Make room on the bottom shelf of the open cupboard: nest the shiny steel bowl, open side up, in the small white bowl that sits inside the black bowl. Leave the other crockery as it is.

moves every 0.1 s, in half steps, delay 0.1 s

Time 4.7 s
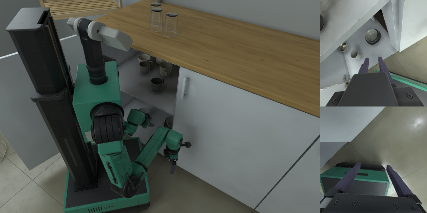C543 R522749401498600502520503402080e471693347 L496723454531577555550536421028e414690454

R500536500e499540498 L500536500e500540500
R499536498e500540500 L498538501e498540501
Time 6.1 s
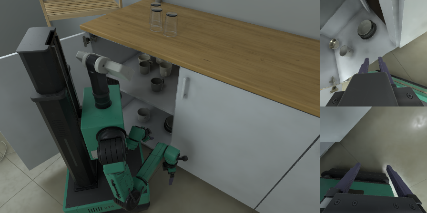C543 R522779401498600502520503402080e471724347 L496753454531577555550536421028e414721454

R498538501e500540500 L500538500e498540501
R500538500e500540500 L500538500e498540501
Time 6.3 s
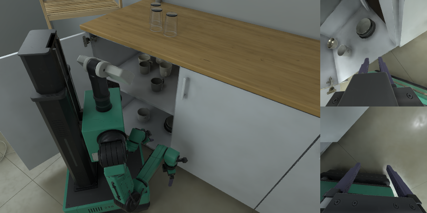C543 R521784401498600502520503402080e471728347 L496757454531577555550536421028e414725453

R500534500e500540500 L499536498e500540500
R500530500e502540499 L497530499e500540500
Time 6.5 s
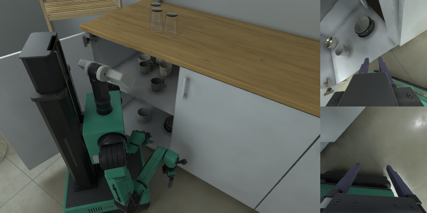C543 R521788401498600502520503402080e471733347 L496761454531577555550536421028e414730453

R500522500e502534499 L498522501e500534500
R500514500e500522500 L500514500e500522500
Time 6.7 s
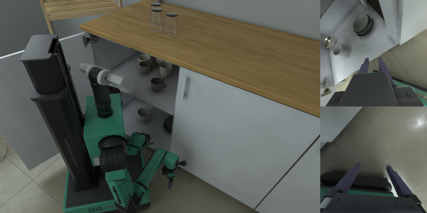C543 R521791401498600502520503402080e471737347 L495764454531577555550536421028e414734453

R500508500e500508500 L502508499e500508500
Re500502500 Le500502500
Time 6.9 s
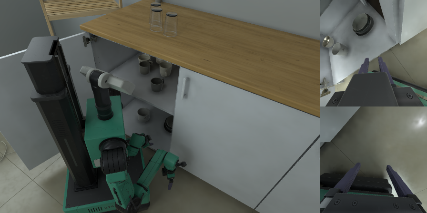C543 R521792401498600502520503402080e471738347 L495766454531577555550536421028e414735453

hold
hold
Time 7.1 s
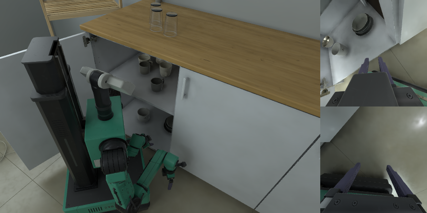C543 R521792401498600502520503402080e471738347 L496766454531577555550536421028e414735453

L499504512
L501508527501498502500
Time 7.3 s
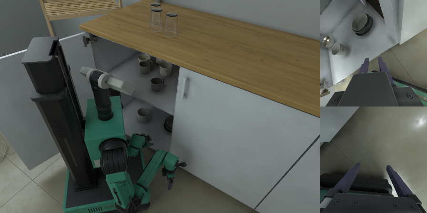C543 R521792401498600502520503402080e471738347 L496766455531577555550536421028e414735454

L501512547500496504500
L502516567499494507500
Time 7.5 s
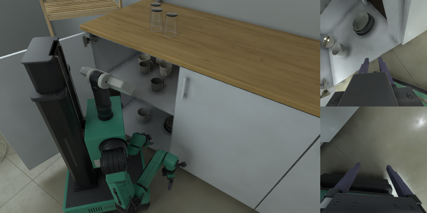C543 R521792401498600502520503402080e471738347 L496768460529578556550537422028e414735455

L501520586498494508500
L503520598498492508500
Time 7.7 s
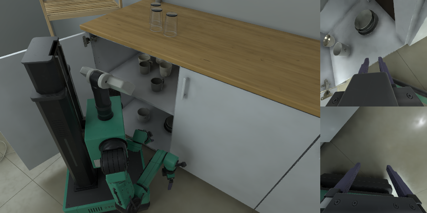C543 R521792401498600502520503402080e471738347 L496770469525579556551538423028e414735458

L501518604498492505500
L500514605500494504500
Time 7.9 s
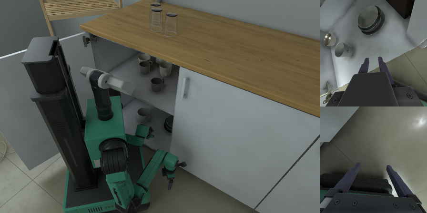C543 R521792401498600502520503402080e471738347 L497772481521580556552539424028e414735462

L498512606499494503500
L499510607498492501500e501496540
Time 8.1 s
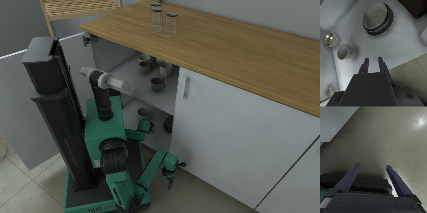C543 R521792401498600502520503402080e471738347 L497774492519581556553539425028e414735466

L498510606500494500500e502494542
L498508606502494499500e500492538
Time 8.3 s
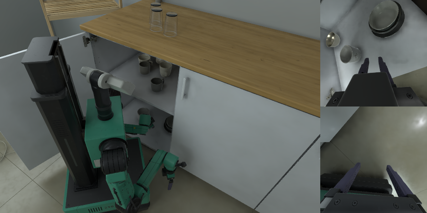C543 R521793401498600502520503402080e471738347 L496775504518581556555539426028e414734470

L496506607501494497500
L496504607502496495500
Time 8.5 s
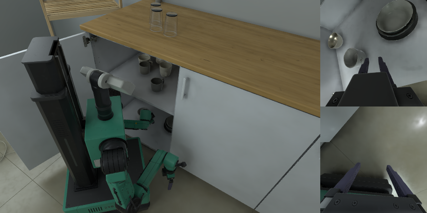C543 R521792401498600502520503402080e471738347 L496776516517581556557539428028e414733474

L496504607501496493500
L494504608501496493500
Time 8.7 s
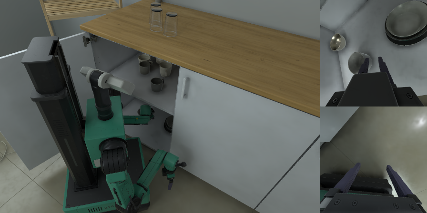C543 R521793401498600502520503402080e471738347 L496777527518580557559537428028e414732477

L493504609501496490500
L490504608503496489500
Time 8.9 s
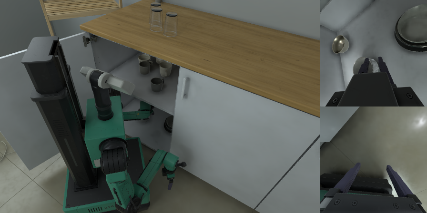C543 R521793401498600502520503402080e471738347 L495777539520580557561535429028e415731481

L489504606504496486500e501488531
L489504606503496485500e502486533
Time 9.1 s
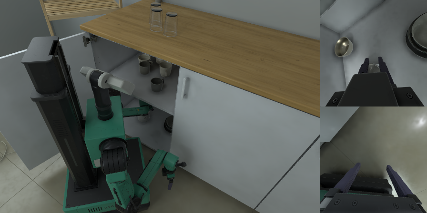C543 R521793401498600502520503402080e471738347 L495778551523578558564533431028e415730484

L487504607503496485500
L486504605504498482500
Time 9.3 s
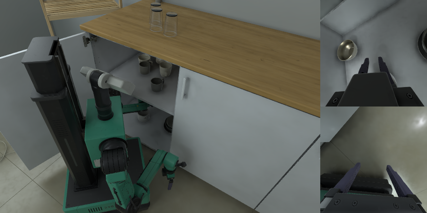C543 R521792401498600502520503402080e471738347 L493778562526576559567530432028e416729488

L483506604503498480500
L483506603505498479500
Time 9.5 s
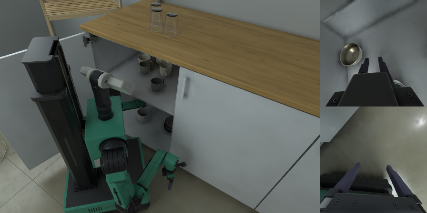C543 R521793401498600502520503402080e471738347 L492779574531574560569525432028e417727491

L483506591506498481500
L483508575505498484500
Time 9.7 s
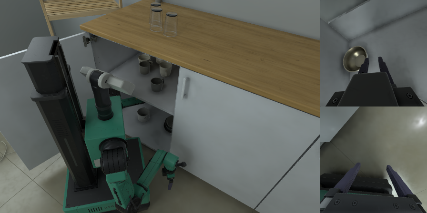C543 R521793401498600502520503402080e471738347 L490780584536570561571521433028e420726494

L486504555502498487500
L491502534502500492500
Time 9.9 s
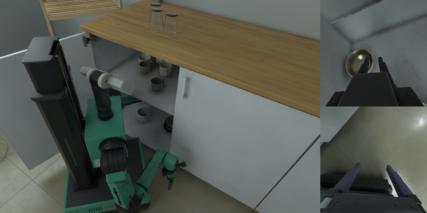C543 R521793401498600502520503402080e471738347 L489781591539568562573518434028e421725497

L495502516
hold
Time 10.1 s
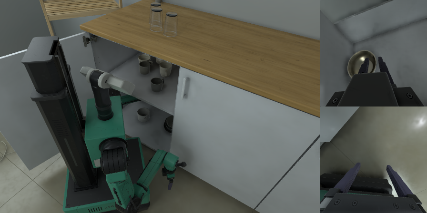C543 R521792401498600502520503402080e471738347 L489781593540567562573517434028e422725498

hold
hold
hold
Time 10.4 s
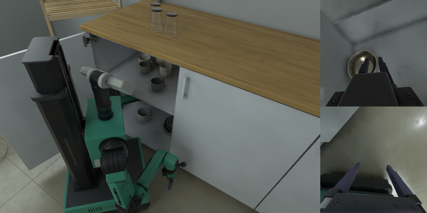C543 R521793401498600502520503402080e471738347 L489781593540567562573518434028e422725497

hold
L499496498
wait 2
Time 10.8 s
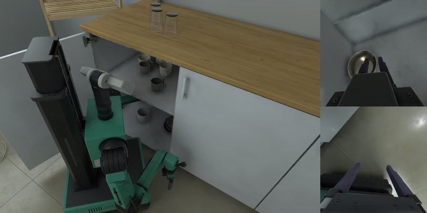C543 R521793401498600502520503402080e471738347 L489781593540567562573518434028e422725497

hold
L501506502499500498500
L502514504
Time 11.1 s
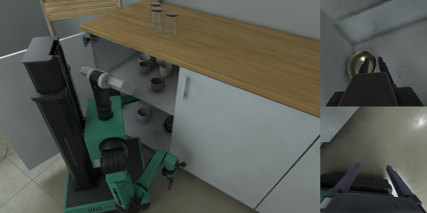C543 R521793401498600502520503402080e471738347 L489782593541567562573517434028e422725498

L503522505
L503528505
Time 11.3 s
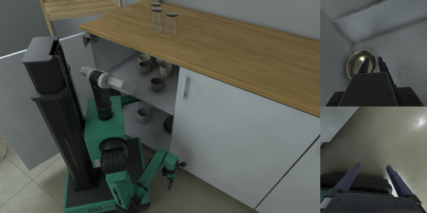C543 R521793401498600502520503402080e471738347 L489784594541567562573517434028e424725498

L506530506500498500500
L506526506
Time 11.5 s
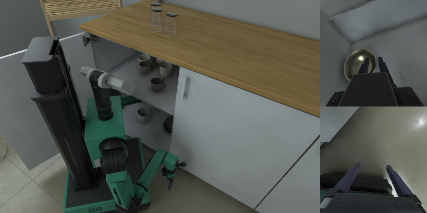C543 R521793401498600502520503402080e471738347 L490788594540567562573517434028e427726498

L503518505
L502514504
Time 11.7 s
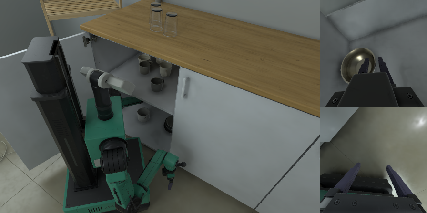C543 R521793401498600502520503402080e471738347 L490791595540567562574517434028e429726498

hold
L500500500
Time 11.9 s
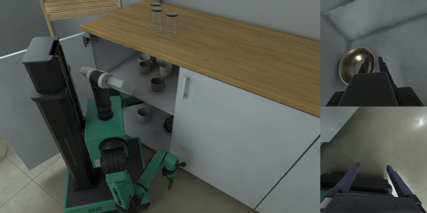C543 R521793401498600502520503402080e471738347 L490792595540567562574517434028e431727498

hold
L500498500500500500472
hold
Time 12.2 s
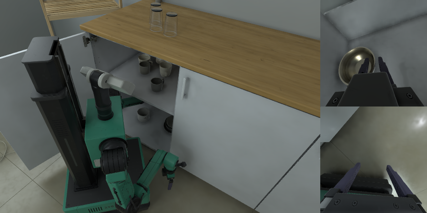C543 R521793401498600502520503402080e471738347 L490792595540567562574517434028e431727498

hold
hold
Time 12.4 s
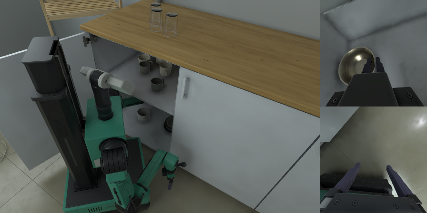C543 R521793401498600502520503402080e471738347 L490792595540567562574517434005e431726498

hold
hold
L502486499
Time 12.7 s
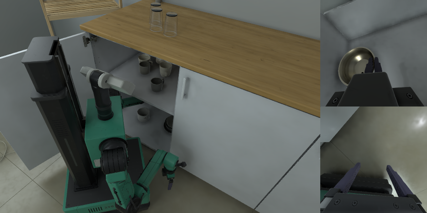C543 R521793401498600502520503402080e471738347 L490792595540567562574517434004e431726498

L504470495
L510450493
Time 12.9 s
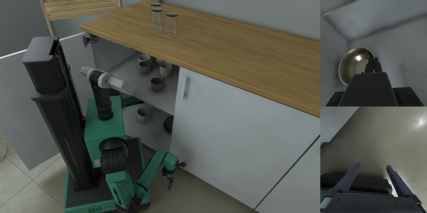C543 R521793401498600502520503402080e471738347 L491789595540567562574517434004e429726498

L516432487
L525418475
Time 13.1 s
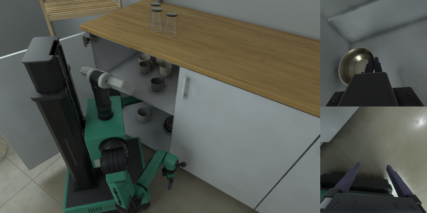C543 R521793401498600502520503402080e471738347 L492782594540567562574517435004e426725498

L534416461500502500500
L544428442499510498500
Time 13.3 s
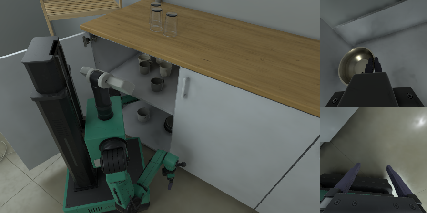C543 R521793401498600502520503402080e471738347 L496773589540567562573517434004e423725498

L553444426499520498500e471490497
L558466414499524498500e477494494
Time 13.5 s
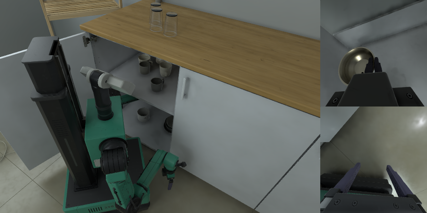C543 R521793401498600502520503402080e471738347 L501767582544567559569516430004e420724497

L559484407497524499500e484500491
L560494404497524499500
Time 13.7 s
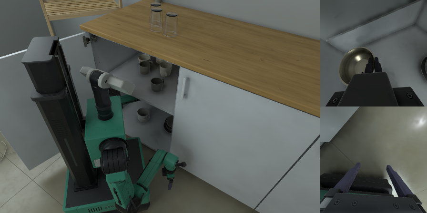C543 R521793401498600502520503402080e471738347 L508765572549568555563516424004e418724496

L559498402499526498500
L559500402498524496500
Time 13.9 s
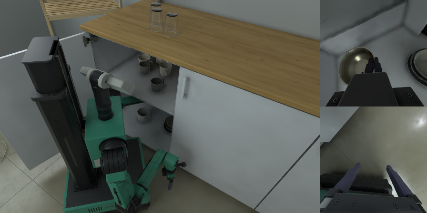C543 R521793401498600502520503402080e471738347 L514765561554568550556515418004e418725494

L557498403496524497500
L557496403497524499500
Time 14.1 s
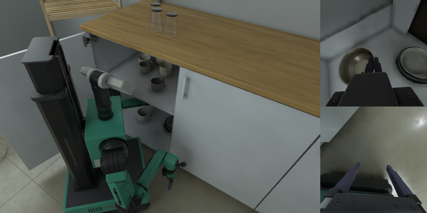C543 R521793401498600502520503402080e471738347 L520765551559568544549514414004e418726493

L557498403497524499500
L557500403496522497500
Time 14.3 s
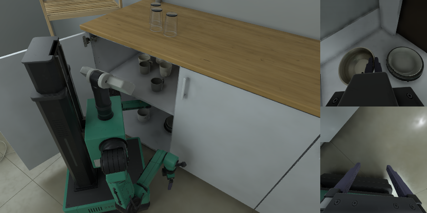C543 R521793401498600502520503402080e471738347 L526765540562568538541513410004e420727492

L557500403498522496500
L555504404499522498500
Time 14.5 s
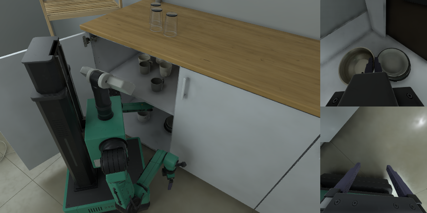C543 R521793401498600502520503402080e471738347 L532766530566568533534512407004e422729491

L553506408497522499500
L547510418497514499500
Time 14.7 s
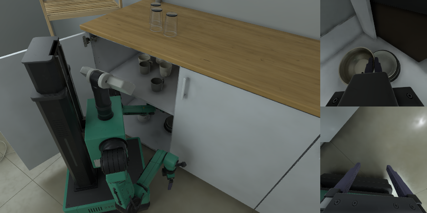C543 R521793401498600502520503402080e471738347 L538767520568568527526511404004e425731491

L539514433499506498500
L527514454
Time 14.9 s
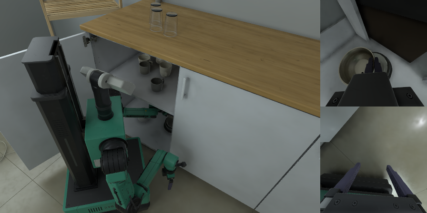C543 R521793401498600502520503402080e471738347 L543768512569568525524511404004e429733488

L516510471
L509504486
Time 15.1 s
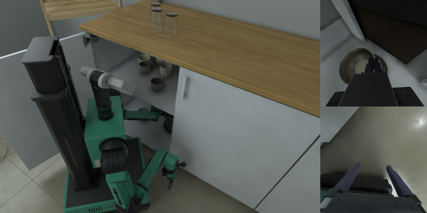C543 R521793401498600502520503402080e471738347 L545770509569568525524511404004e431734486

hold
hold
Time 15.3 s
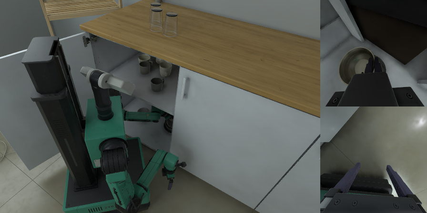C543 R521793401498600502520503402080e471738347 L545770508569568525524510403004e431735486

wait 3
L498496501
hold
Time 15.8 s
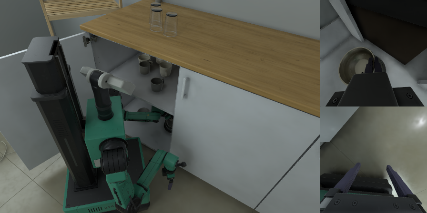C543 R521793401498600502520503402080e471738347 L545770509569568525524510403004e431734486

hold
hold
L500508500
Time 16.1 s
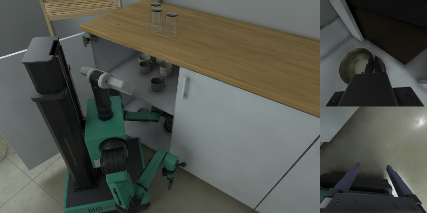C543 R521793401498600502520503402080e471738347 L545770509569568525524511404004e431734486

L500518500
L500532500498500501500
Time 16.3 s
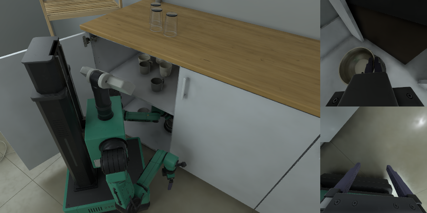C543 R521793401498600502520503402080e471738347 L545772509569568525524510403004e431735485

L501542502
L501544502
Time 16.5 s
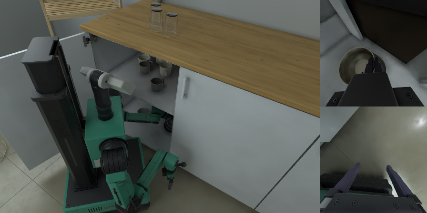C543 R521793401498600502520503402080e471738347 L545777509569568524524510403004e431735484

L500542500
L499534498
